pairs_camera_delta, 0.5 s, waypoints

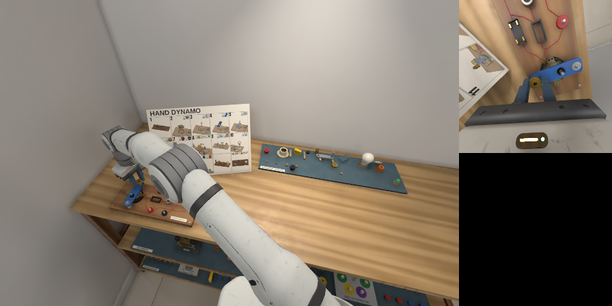R -365 112 830, 0 71 71, -48 62 -62, 24. Base. Camera 730, 0 -71 -71

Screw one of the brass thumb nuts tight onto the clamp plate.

grip=+15
